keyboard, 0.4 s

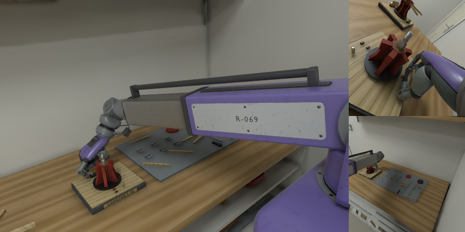R -297 478 708, -1 100 0, -76 -1 -66, 21, tips 15 19 106, 16 78 106, 6 32 73, -7 29 66, -17 31 58. Base. Camera 498, -3 37 93, 100 7 0

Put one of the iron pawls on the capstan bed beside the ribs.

> d1 r3 z10 thumb -2 -7 3 index -1 3 3 middle 0 1 1 ring -1 0 2
